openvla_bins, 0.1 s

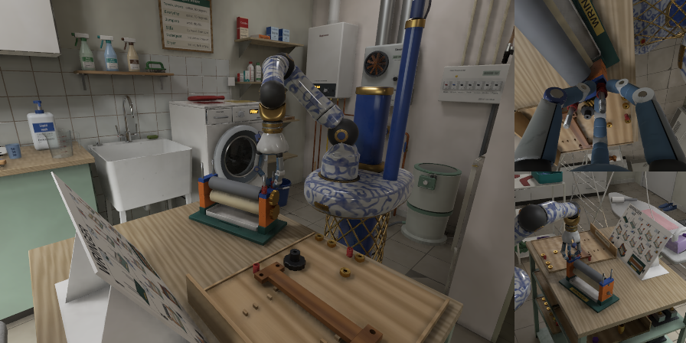R 47 28 827, 2 95 31, 100 0 -6, 17, tips 0 -15 147, 15 9 149, -15 8 148. Base. Camera 444, 1 -95 -30

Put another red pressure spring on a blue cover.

128 128 128 128 128 128 54 128 128 128 128 128 128 128 128 128 128 128 128
